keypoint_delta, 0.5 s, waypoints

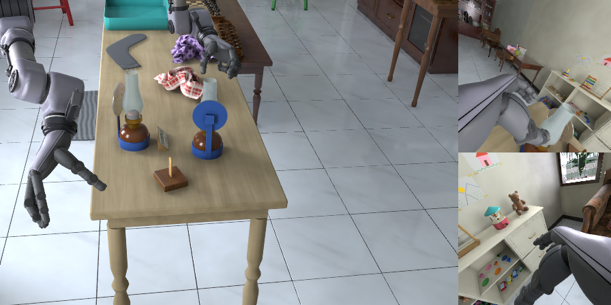R -249 622 778, 61 62 -50, -72 17 -67, 96, tips 15 -12 123, 26 105 124, 5 106 125, -16 106 122, -40 102 103. L 2 667 1475, -17 48 -86, -97 5 22, 64, tips 16 -7 125, 24 -86 125, 5 -86 125, -11 -40 66, -27 -38 59. Base. Camera 889, 3 54 84, 100 -6 0

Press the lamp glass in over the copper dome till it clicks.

done
